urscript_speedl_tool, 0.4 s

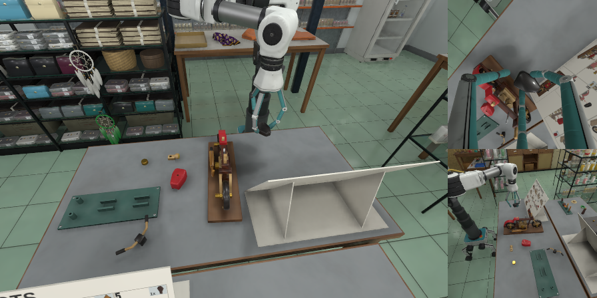R 131 419 549, 0 100 0, 42 0 -91, 49, tips 0 -39 199, 24 13 200, -24 13 200. Base. Camera 1411, 0 69 72, 100 0 0

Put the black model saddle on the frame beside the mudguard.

speedl(in_tool([-0.223, -0.064, -0.011, 0.00, 0.01, 0.67]), a=5)
rq_move(206)
set_thumb([0.000, 0.000, 0.000])
set_index([0.000, 0.000, 0.000])
set_middle([0.000, 0.000, 0.000])
set_base([0.000, 0.000, 0.000])
